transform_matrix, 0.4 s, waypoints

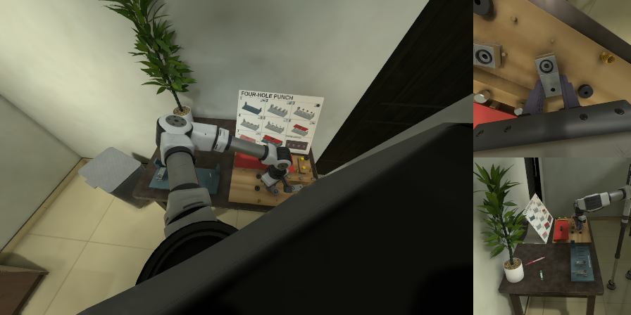R 457 -335 29, 0 0 -100, -11 99 0, 27. Camera 235 -35 702, 53 -28 -80, -47 -88 0
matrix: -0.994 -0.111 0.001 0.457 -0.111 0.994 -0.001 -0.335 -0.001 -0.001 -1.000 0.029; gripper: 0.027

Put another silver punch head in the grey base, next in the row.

matrix: -0.994 -0.110 -0.009 0.470 -0.110 0.994 0.001 -0.320 0.009 0.002 -1.000 0.083; gripper: 0.019
